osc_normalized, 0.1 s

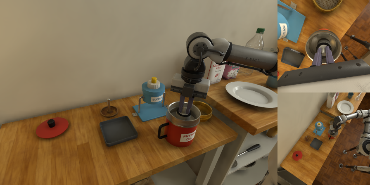R 561 -137 133, 0 0 -100, -86 -51 0, 13. Camera 299 270 474, 68 -52 -52, -60 -80 3

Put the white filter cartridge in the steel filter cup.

[0.003, -0.001, -0.015, 0.000, 0.000, 0.000, 0.99]
